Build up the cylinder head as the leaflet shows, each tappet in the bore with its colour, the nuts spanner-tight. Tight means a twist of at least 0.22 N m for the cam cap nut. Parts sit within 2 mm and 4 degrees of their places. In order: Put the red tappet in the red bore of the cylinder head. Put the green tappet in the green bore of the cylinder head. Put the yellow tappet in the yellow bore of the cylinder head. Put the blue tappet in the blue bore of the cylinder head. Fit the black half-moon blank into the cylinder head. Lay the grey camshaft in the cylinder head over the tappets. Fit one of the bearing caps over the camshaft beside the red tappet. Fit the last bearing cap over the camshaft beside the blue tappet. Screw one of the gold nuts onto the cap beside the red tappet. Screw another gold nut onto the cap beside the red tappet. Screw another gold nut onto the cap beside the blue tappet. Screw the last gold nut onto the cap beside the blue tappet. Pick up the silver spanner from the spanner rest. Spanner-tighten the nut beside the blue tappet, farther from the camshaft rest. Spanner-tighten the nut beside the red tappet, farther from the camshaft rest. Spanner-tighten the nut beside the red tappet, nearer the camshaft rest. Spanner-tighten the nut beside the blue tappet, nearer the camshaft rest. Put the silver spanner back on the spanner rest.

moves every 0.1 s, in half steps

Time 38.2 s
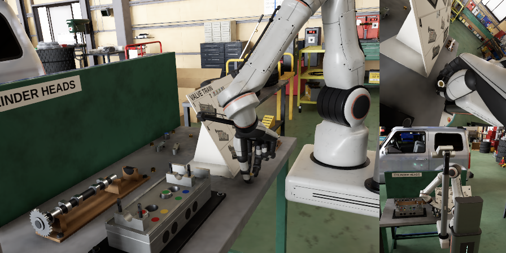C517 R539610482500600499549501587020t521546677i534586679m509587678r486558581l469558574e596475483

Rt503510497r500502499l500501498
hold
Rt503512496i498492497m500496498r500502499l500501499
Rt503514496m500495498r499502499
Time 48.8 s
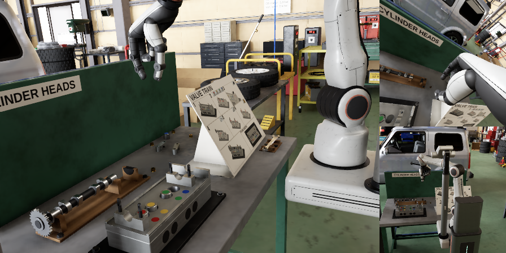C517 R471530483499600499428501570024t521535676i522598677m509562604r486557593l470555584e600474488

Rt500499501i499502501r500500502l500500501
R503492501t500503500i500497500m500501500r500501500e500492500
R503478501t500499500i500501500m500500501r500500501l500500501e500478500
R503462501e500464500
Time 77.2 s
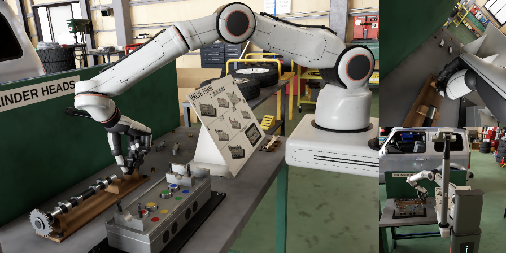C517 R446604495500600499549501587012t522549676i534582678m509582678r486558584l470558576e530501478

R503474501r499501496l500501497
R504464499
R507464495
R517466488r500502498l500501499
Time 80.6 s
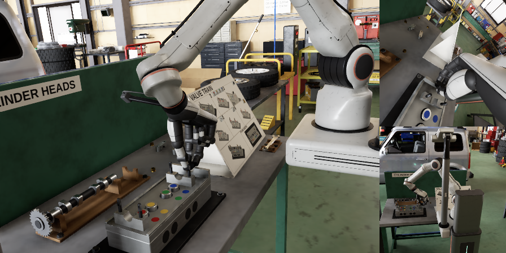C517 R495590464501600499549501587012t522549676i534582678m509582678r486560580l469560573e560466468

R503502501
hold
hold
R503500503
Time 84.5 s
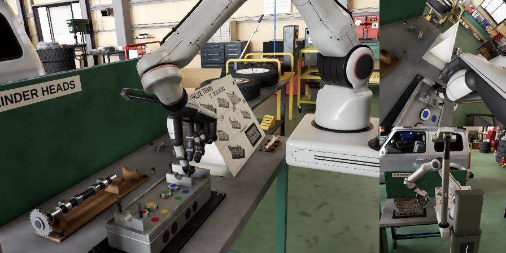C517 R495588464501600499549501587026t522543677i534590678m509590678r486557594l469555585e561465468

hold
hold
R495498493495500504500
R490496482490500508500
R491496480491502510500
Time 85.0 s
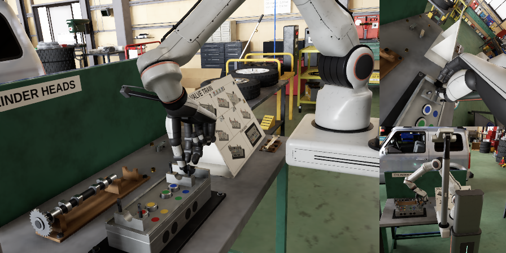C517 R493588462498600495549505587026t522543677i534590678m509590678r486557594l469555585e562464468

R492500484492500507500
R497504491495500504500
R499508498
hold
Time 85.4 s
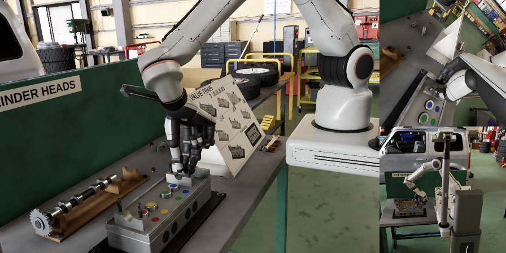C517 R492589459495600492549510586026t522543677i533590678m509590678r486557594l469555585e562464468

hold
R503500501
R503494501
R503484501
R501476502
R501482502
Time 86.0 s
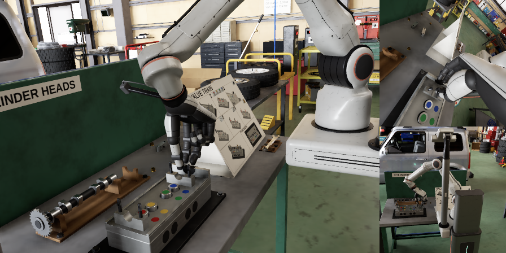C517 R492586459495600492549510587026t522543677i533590678m509590678r486557594l469555585e563463469

R503492501
hold
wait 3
R501500502
hold
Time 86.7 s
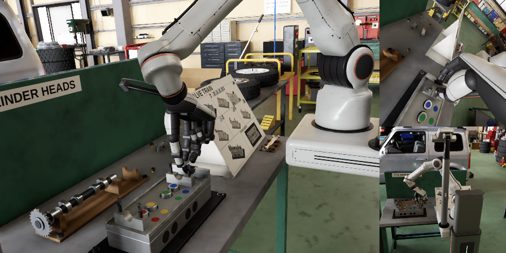C517 R492585459495600492549510587026t522543677i533590678m509590678r486557594l469555585e563463469

hold
hold
R497484499500492500500t500495500i500505500m500505500
R490472497501480502500t500489500i500511500m500511500
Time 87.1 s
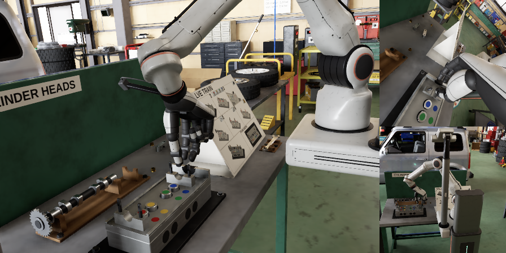C517 R491583459495600492545510589031t522541677i533592678m509593678r486557594l469555585e564462469

R477474493503468501500t500486500i500514500m500514500
R465482491502458499500
R447492489502450499500
R434496487503446501500t500498500
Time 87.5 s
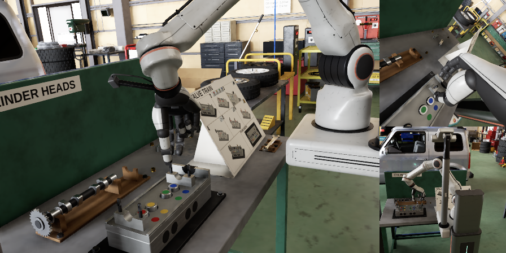C517 R482580457498600492513508599055t521529677i534605678m509605678r486557594l469555585e565462468

R421500485503446501500
R413504486503446503500
R399506484503444503500
R393506484503446503500
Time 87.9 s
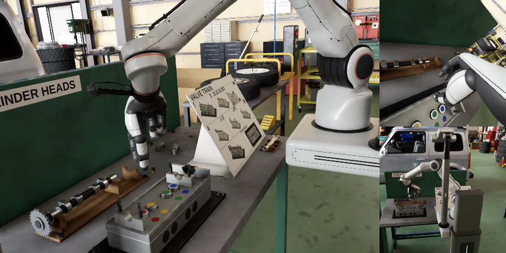C517 R461581453502600495472506596056t521528677i534605678m509605678r486557594l469555585e559467466

R386508483501446504500
R386512483500446506500
R383512481500446506500
R388514482500446506500
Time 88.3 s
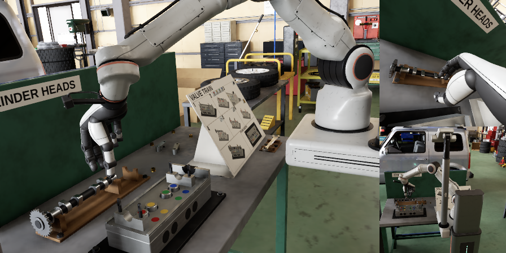C517 R436584449503600497436504576056t521528677i534605678m509605678r486557594l470555585e549476465

R396516481500448506500
R416520485500452506500
R445522488498464507500
R468520492498476507500
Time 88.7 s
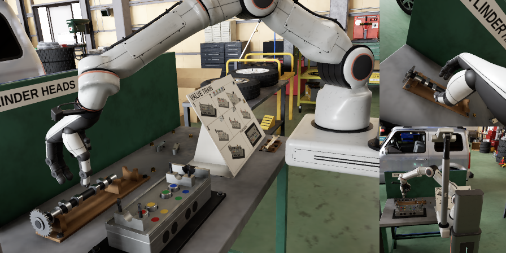C517 R420589446503600499415503552056t521528677i534605678m509605678r486557594l470555585e541486466

R488510496498488507500
R498502501
hold
hold
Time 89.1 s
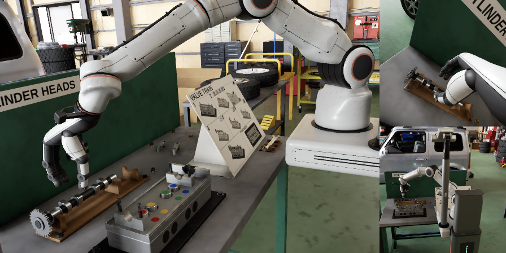C517 R418590446500600499413501549056t521528677i534605678m509605678r486557594l470555585e541486466

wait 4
R504496501
hold
hold
hold
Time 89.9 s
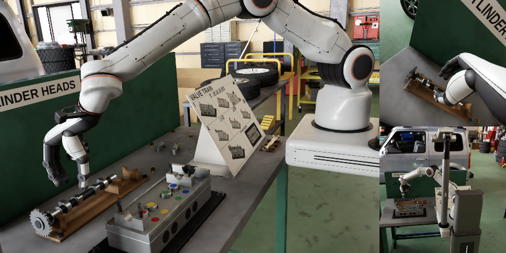C517 R418590446500600498413501549056t521528677i534605678m509605678r486557594l470555585e541486466

R502514499
R504530499502500499500
R504538501
R504532501500500500500
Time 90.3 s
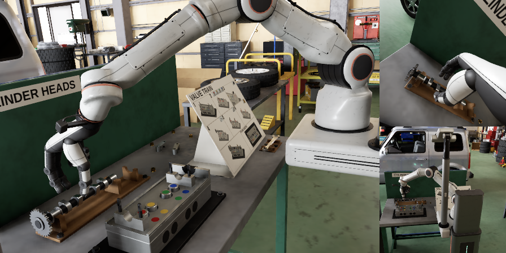C517 R419596446501600499413501549056t521528677i534605678m509605678r486557594l470555585e539489465

R504528501
R503528501
R502526499
R503522501
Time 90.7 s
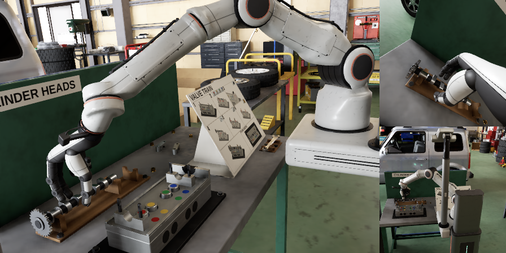C517 R419602446501600499413501549056t521528677i534605678m509605678r486557594l470555585e538492465

R504514501
hold
hold
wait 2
Rt500504500i500497500m500497500
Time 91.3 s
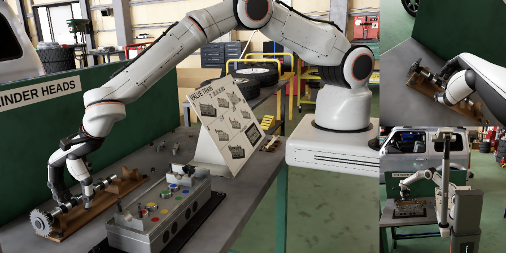C517 R419605446501600499413501549056t521528677i534605678m509605678r486557594l470555585e537493465

Rt500506500i500495500m500495500
Ri500495500m500495500
Rt500505500i500495500m500495500
Rt500504500i500495500m500495500
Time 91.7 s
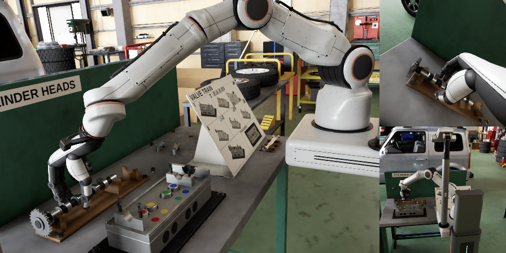C517 R419604446500600499413501549044t522534677i534599678m509600678r486557594l470555585e537493465

Rt500504500i500494500m500495500
Rt500504500i500494500m500495500
Rt500504500i500494500m500495500
Rt499504500i500494500m500495500
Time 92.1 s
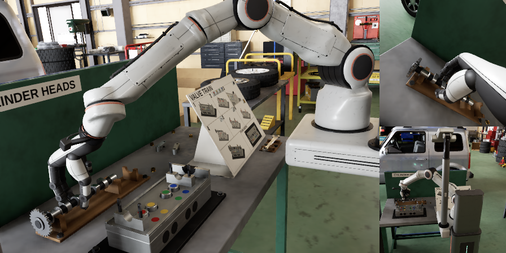C517 R419604446500600499413501549031t522539677i534591678m509592678r486557594l470555585e537493465

Rt499505500i500494500m500495500
Rt500505500i500494500m500495500
Rt500505500i500494500m500499500
Rt500500499i500494500
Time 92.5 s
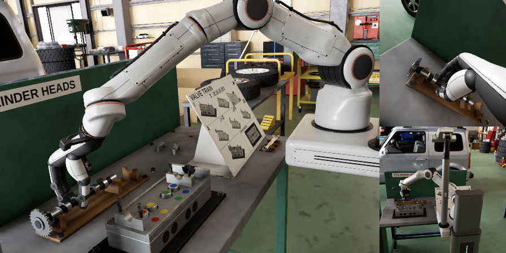C517 R419604446500600499413501549024t521543677i534585679m509590679r486557594l470555585e537493465

Rt501514496i499493498m500492497r499500498l501500498
Rt503528491i498488495m500485494r500500496l501501496
Rt504539485i496482492m499480491r500500496
Rr500500496l501501496
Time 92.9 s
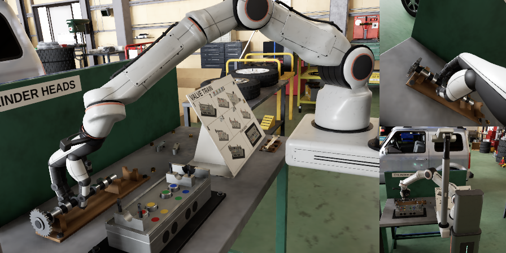C517 R419605446501600499413501549020t521545676i534584678m509588678r486557590l470556581e537493465

Rr500500496l501501496
Ri497482493r500500496
Rr500501496l500501497
Rt504536486r500501496l500501497
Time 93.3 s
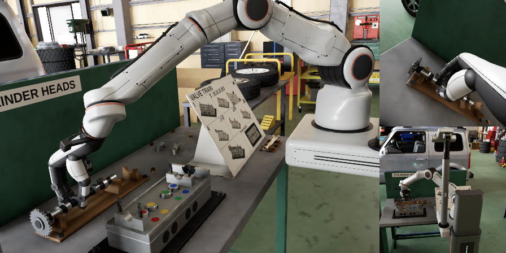C517 R419605446501600499413501549019t521546676i533583678m508588678r486558585l470557577e537493465

hold
Rr499501496l500501497
R501492502
hold
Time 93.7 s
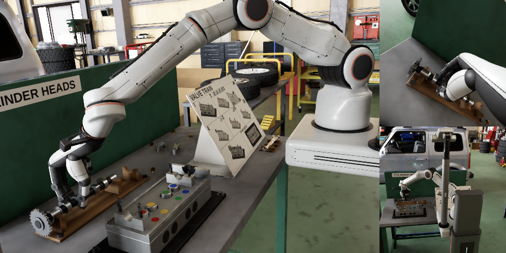C517 R419605446501600499413501549019t521546676i534583678m508588678r486558581l469559574e537493465

Rr500502499l500501499
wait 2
R501474502r499502499l500500499
R501458502
R502450499
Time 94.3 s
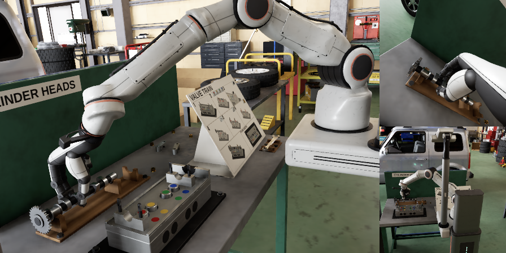C517 R419602446501600499413501549019t521546676i534584678m508588678r485561580l468560572e538491465

R513446493
R532448482
R552444473
R574440464
